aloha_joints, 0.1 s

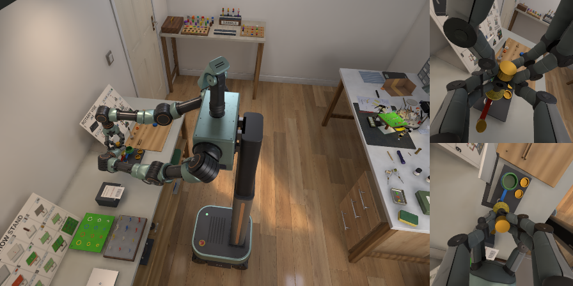R joints 63 -14 36 -6 -101 165, 667 -102 224, -4 -1 -100, -90 -44 4, 17, tips 0 -18 146, 12 16 147, -12 17 147. L joints 46 -13 40 50 -71 24, 662 -96 191, 15 -85 -50, -92 -31 25, 24, tips 0 21 146, 12 -20 147, -12 -20 147. Torso joints 855. Base. Camera -50 827 1384, 9 -65 -75, -99 -14 0
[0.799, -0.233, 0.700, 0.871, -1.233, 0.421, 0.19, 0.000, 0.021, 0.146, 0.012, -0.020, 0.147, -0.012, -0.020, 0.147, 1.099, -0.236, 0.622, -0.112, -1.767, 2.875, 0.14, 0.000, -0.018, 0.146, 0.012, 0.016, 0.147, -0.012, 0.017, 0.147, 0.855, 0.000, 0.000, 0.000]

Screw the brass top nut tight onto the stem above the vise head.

[0.800, -0.233, 0.699, 0.872, -1.233, 0.420, 0.16, 0.000, 0.017, 0.145, 0.012, -0.018, 0.146, -0.012, -0.018, 0.146, 1.096, -0.240, 0.626, -0.121, -1.769, 2.713, 0.17, 0.000, -0.020, 0.146, 0.012, 0.019, 0.147, -0.012, 0.020, 0.147, 0.855, 0.000, 0.000, 0.000]
